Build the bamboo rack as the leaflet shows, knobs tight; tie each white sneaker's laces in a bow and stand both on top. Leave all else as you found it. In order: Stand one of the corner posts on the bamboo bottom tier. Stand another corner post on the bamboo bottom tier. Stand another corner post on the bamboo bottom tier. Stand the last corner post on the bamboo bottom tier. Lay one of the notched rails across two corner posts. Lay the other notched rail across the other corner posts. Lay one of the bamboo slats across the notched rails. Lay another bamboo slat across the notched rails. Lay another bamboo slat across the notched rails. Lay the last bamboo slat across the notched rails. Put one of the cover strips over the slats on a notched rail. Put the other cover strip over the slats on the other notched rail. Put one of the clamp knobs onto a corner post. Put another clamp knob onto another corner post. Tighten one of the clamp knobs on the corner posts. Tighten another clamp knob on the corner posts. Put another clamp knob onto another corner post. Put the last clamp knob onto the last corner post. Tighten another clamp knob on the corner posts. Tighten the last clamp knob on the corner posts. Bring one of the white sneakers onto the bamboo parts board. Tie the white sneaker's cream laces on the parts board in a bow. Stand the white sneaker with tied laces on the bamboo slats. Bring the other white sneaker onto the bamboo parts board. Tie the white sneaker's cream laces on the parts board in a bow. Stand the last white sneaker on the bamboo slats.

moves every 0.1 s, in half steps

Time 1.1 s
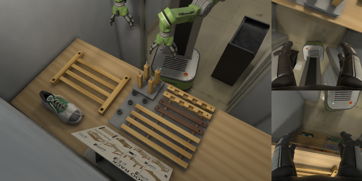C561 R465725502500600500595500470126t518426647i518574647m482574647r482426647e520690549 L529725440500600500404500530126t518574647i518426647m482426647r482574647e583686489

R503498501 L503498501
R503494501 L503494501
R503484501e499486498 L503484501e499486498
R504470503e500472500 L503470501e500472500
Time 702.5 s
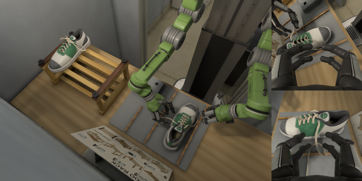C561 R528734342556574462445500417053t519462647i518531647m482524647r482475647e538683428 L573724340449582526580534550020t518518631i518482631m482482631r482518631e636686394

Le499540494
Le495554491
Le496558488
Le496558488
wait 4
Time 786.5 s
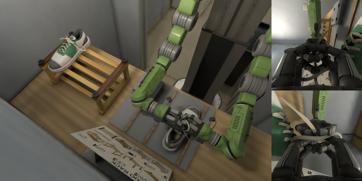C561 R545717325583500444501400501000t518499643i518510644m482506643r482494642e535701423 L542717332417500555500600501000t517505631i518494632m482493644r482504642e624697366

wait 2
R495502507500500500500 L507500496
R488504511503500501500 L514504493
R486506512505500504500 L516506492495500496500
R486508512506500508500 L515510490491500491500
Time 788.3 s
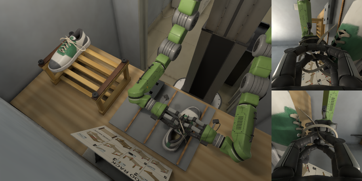C561 R541721328582514445512401492000t518498643i518509644m482506643r482494642e535700424 L546721329417514555511599492000t517505631i518494632m482493644r482504642e625696365

hold
hold
hold
hold
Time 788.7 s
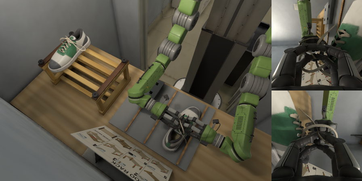C561 R541721328582514445512401492000t518498643i518509644m482506643r482494642e535700424 L546721329417514555511599492000t517505631i518494632m482493644r482504642e625696365

hold
hold
R498502505506500511500 L505502497493500490500
R495504507513500520500 L509506495487500480500
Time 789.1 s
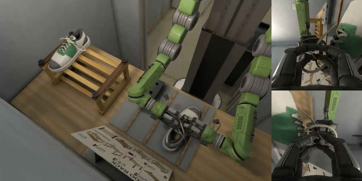C561 R541722328581519445516402489000t518498644i518509644m482506643r482494642e535700425 L546722329418519554516598489000t517505631i518495631m482493644r482504642e625696365

R493506508515500524500 L510506497485500476500
R494504505515500524500 L509506500485500476500
R494504505516500523500 L508504498483500475500
R494504505516500523500 L507502496483500475500
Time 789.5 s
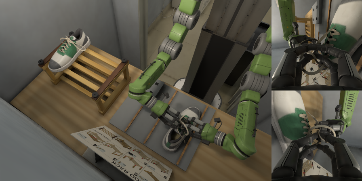C561 R540724329577537448530407480000t518498644i518509644m482506643r482494642e536699425 L548724328422537551530593479000t517505631i518495630m482493644r482504642e625695367

R494502505516500526500 L505502497485500476500
R495500503516500526500 L506500499485500476500
R496502505515500524500 L509502500484500477500
R494502505515500524500 L508502498483500475500
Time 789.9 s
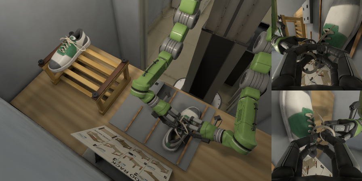C561 R538725330568557454548418468000t518498644i518509644m482506643r482494642e537697424 L549725327432557545548582468000t517505631i518495630m482493644r482504642e625694369

R493504508516500523500 L510502497484500474500
R490502507515500524500 L512504496486500478500
R492502506510500515500 L509502495491500487500
Lt501482485
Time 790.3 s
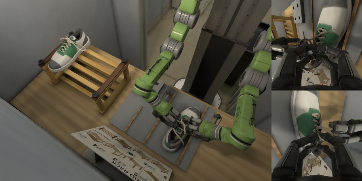C561 R536726331560569460558428461000t518498644i518509644m482506643r482494642e538696422 L551726326440569540558572462000t517505631i518495630m482493644r482504642e623693369

L501498502
hold
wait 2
R496500505502500504500 L506498499498500496500
R490500507504500507500 L512498494495500494500
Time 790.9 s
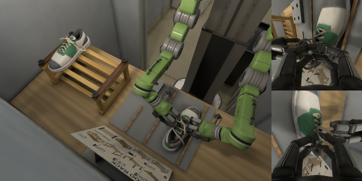C561 R535726332559571461559429460000t518498644i518509644m482506643r482494642e537695422 L552726325441571539559571461000t518504631i518495630m482493644r482504642e623692369

R488500511505500509500 L514500493494500492500
R488498511504500507500 L515500494495500491500
R492498506503500505500 L510498497497500495500
hold
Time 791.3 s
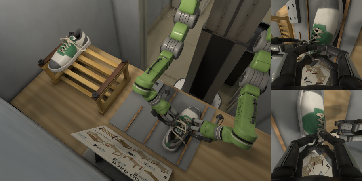C561 R533727333555574462562433459000t518498644i518509644m482506643r482494642e537695422 L554727324444574537562567459000t518504631i518495630m482493644r482504642e623692369

hold
hold
hold
hold
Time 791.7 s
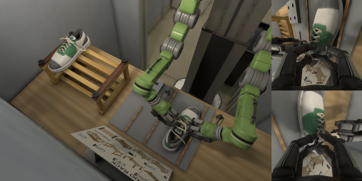C561 R533727333555574463562433459000t518498644i518509644m482506643r482494642e537695422 L554727324444574537562567459000t518504631i518495630m482493644r482504642e623692369

R500498504494500489500 L508498498
R498498505487500480500 L513498495
R497498504484500477500 L509500495
R497496504484500477500
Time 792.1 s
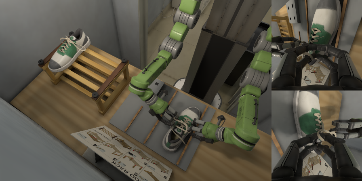C561 R533726333563565457554424464000t518498644i518509644m482506643r482494642e536696423 L556727323444574537562567459000t518504631i518495630m482493644r482504642e624691369

R497496504484500474500 L503498501
R497496504484500474500
R497498504484500477500
R498498505484500477500
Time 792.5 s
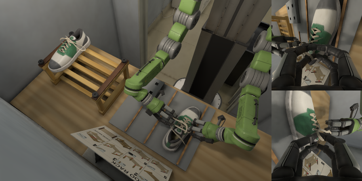C561 R533725333574545450538411475000t518498644i518509644m482506643r482494642e534698425 L556727323444574537562567459000t518504631i518495630m482493644r482504642e624691369

R497498504484500477500
R499498503485500476500
R499498503484500474500
R500498504485500476500
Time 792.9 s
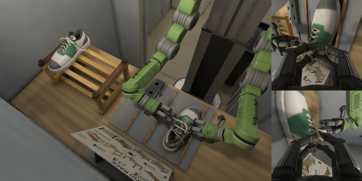C561 R533725333580528447523404484000t518498644i518509644m482506643r482494642e533699425 L556727323444574537562567459000t518504631i518495630m482493644r482504642e624691369

R499496503491500487500
R499498503495500496500
hold
hold
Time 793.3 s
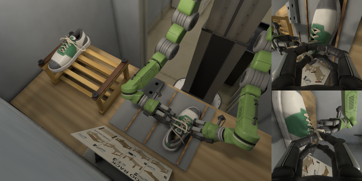C561 R532724334581521446517402489000t518497644i518509644m482506643r482494642e532699425 L556727323444574537562567459000t518504631i518495630m482493644r482504642e624691369

hold
hold
hold
R499496503495500491500
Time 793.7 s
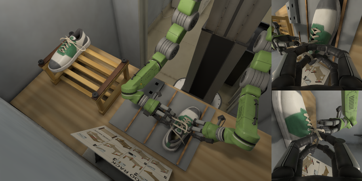C561 R532724334582520446517402489000t518497644i518509644m482506643r482494642e532699425 L556727323444574537562567459000t518504631i518495630m482493644r482504642e624691369

R498494505490500485500
R497492506488500481500
R496492505488500481500
R496494505491500487500
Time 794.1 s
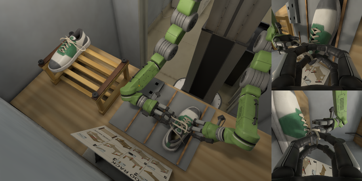C561 R531722334583505445504400497000t518497644i518509644m482506643r482494642e530699424 L556727323444574537562567459000t518504631i518495630m482493644r482504642e624691369

hold
R501498502
hold
Rt500493503i500501503
hold
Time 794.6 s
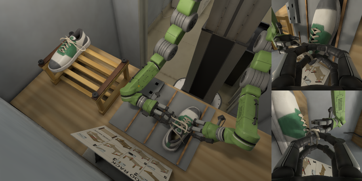C561 R531722334583503445503400498000t518496644i518509645m482506643r482494642e530699424 L556727323444574537562567459000t518504631i518495630m482493644r482504642e624691369

Ri500501502
hold
hold
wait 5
R499494503
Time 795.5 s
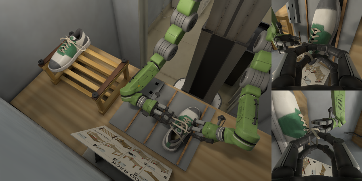C561 R531722334583503445503400498003t518491647i518510647m482506643r482494642e530699424 L556727323444574537562567459000t518504631i518495630m482493644r482504642e624691369

R499492503
R499490503
R500490504
hold
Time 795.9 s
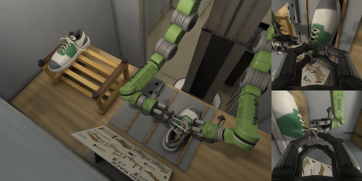C561 R531720335583503445503400498003t518491647i518510647m482506643r482494642e530699424 L556727323444574537562567459000t518504631i518495630m482493644r482504642e624691369

R499496503
hold
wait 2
R500498504
R498496505
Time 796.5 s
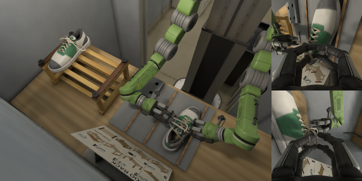C561 R531720335583503445503400498003t518491647i518510647m482506643r482494642e530699424 L556727323444574537562567459000t518504631i518495630m482493644r482504642e624691369

R497496504
hold
hold
hold
Rt500507497i500493496
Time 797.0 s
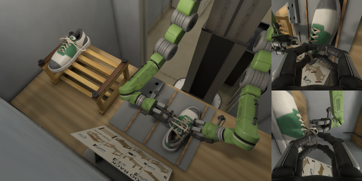C561 R530720335583503445503400498003t518491647i518510647m482506643r482494642e529699424 L556727323444574537562567459000t518504631i518495630m482493644r482504642e624691369

Rt500514493i500489494
hold
Ri500490494
Ri500490494
Ri500489494
Ri500489494
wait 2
Ri500488494m500514504r500485504
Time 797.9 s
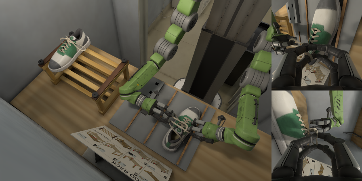C561 R530720335583503445503400498000t518497644i518508644m482507643r482494642e529699424 L556727323444574537562567459000t518504631i518495630m482493644r482504642e624691369

hold
Rm500513503
hold
hold
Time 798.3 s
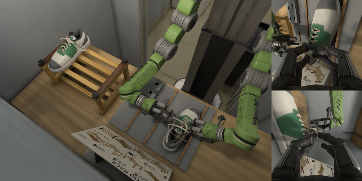C561 R530720335583503445503400498000t518497644i518508644m482521647r482480646e529699424 L556727323444574537562567459000t518504631i518495630m482493644r482504642e624691369

hold
hold
hold
hold
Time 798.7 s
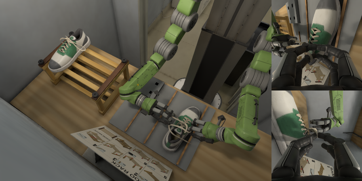C561 R530720335583503445503400498000t518497644i518508644m482521647r482480646e529699424 L556727323444574537562567459000t518504631i518495630m482493644r482504642e624691369

R497500506504500512500 L508498498499498498500
R491500509507500521500 L516498492500496496500
R489500510509500527500 L520498492501496493500
R489502510509498527500 L519500493501496493500
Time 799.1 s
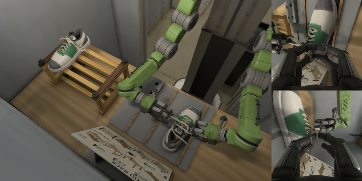C561 R529721336582516445515401494000t518497644i518508644m482521647r482480646e530699426 L558727321446576536565565460000t518504631i518495630m482493644r482504642e624691368

R489504510509498527500 L519500493501494493500
R488504508509498527500 L520498490502494495500
R491506509509496527500 L520498490501494493500
R491504509507496526500 L518500491501494493500
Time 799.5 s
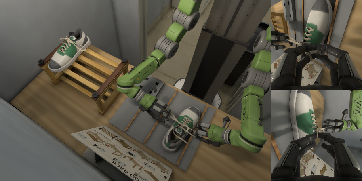C561 R526723338577537449536408487000t518497644i518508644m482521647r482480646e531698426 L562727319448579534570562464000t518504631i518495630m482493644r482504642e625690368

R491504509507496526500 L519502493500492491500
R491504509507496526500 L519502493502490490500
R494502505504498516500 L519504493503488487500
L519504493503488487500
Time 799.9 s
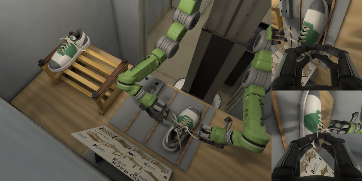C561 R524724340572550452549414484000t518497644i518508644m482521647r482480646e531697426 L566728317452582531577556470000t518504631i518495630m482493644r482504642e625689367

L519504493503488487500
R501498502 L516504492501488488500
L511502494
hold
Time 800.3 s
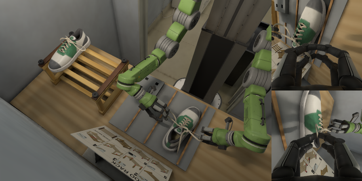C561 R524724340572550452549414484000t518497644i518508644m482521647r482480646e531697426 L569729315455585529582552476000t518504631i518495630m482493644r482504642e625688367

L504498503500500500500
hold
L503500501502498499500
L508502494503490494500
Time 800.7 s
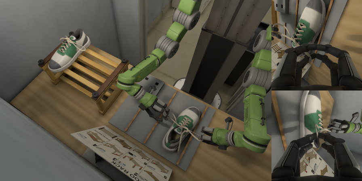C561 R524724340572550452549414484000t518497644i518508644m482521647r482480646e531697426 L569729315456585529583551477000t518504631i518495630m482493644r482504642e626688367

L514506488506482490500
L518508486505478488500
L519510488507478487500
L519510488507476487500
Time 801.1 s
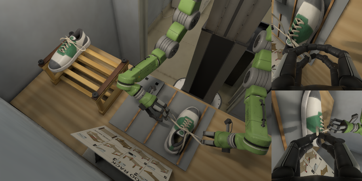C561 R524724339572550452549414484000t518497644i518508644m482521647r482480646e531697426 L572731312459587527589545491000t518504631i518495630m482493644r482504642e626687366

L518508486507476487500
L519508485507476487500
L519508485507474487500
L519510485505472488500
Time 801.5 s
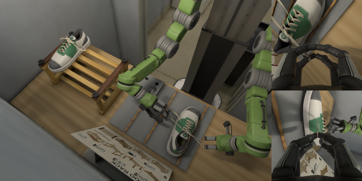C561 R524724339572550452549414484000t518497644i518508644m482521647r482480646e531697426 L575734309463590525593535512000t518504631i518495630m482491644r482503642e626687365

L519510485505472488500
Ri500488493 L521510485508474489500
L519508484508474489500
L511504490
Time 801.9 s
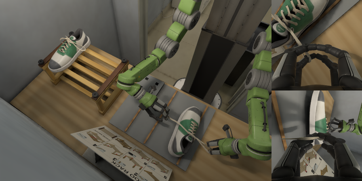C561 R524724340572550452549414484000t518497644i518508644m482521647r482480646e531697426 L579736306466591523592527529000t518504631i518495630m482492644r482504642e626686364

L505500497501494497500
hold
hold
hold
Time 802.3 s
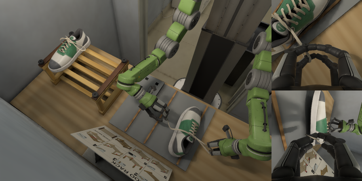C561 R524724340572550452549414484000t518497644i518508644m482521647r482480646e531697426 L579736305466591523591526531000t518504631i518495630m482492644r482504642e626686364

Rr500499500
hold
hold
hold
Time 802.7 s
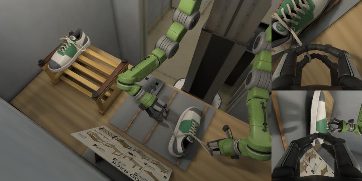C561 R524724339572550452549414484000t518497644i518508644m482521647r482479646e531697426 L579736305466591523591526531000t518504631i518495630m482492644r482504642e626686364

hold
hold
hold
hold
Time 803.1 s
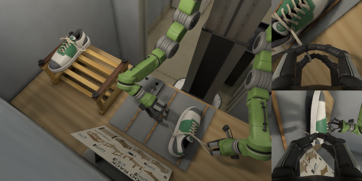C561 R524724340572550452549414484000t518497644i518508644m482521647r482479646e531697426 L579736305466591523591526531000t518504631i518495630m482492644r482504642e626686364

hold
L495496507497506504500
L489492510497512506500
L487488514496516509500
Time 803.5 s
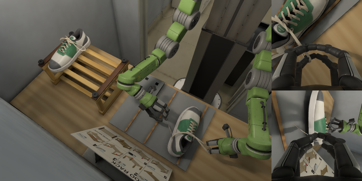C561 R524724339572550452549414484000t518497644i518508644m482521647r482479646e531697426 L578735306465591523592529525000t518504631i518495630m482492644r482504642e626686364

L487488514496516509500
L487490514496516509500
L489488513497516508500
L489488513497516508500
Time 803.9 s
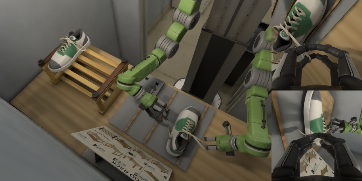C561 R524724340572550452549414484000t518497644i518508644m482521647r482479646e531697426 L575733309462589525592536513000t518504631i518495630m482492644r482504642e626686365

L489490513496516509500
L489490513496514509500
L487490514498514510500
L487490514498514510500
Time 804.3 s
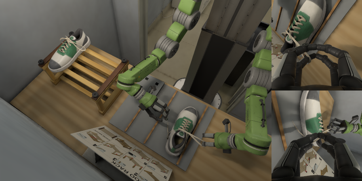C561 R524724340572550452549414484000t518497644i518508644m482521647r482479646e531697426 L571731312459587527591542502000t518504631i518495630m482492644r482504642e625686366

L487490514497514511500
L489490513497514511500
L489490513497512508500
L493494508498508505500
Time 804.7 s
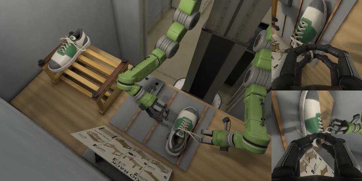C561 R524724339572550452549414484000t518497644i518508644m482521647r482479646e531697426 L569729314456585529588548493000t518504631i518495630m482493644r482504642e625686367

hold
L501498502
hold
R503496501503502501500
R513488495516512496500 L501498502502502504500
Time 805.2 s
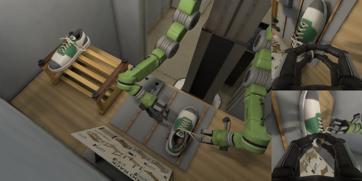C561 R524724339571551452548414482000t518497644i518508644m482521647r482479646e531697426 L569729314456585529587548492000t518504631i518495630m482493644r482504642e625686367

R523480488531524491500 L503498501502502508500
R530474484539530489500 L503498501501502511500
R532472483542532490500 L503500501503504510500
R530474484541532488500 L503500501503504510500
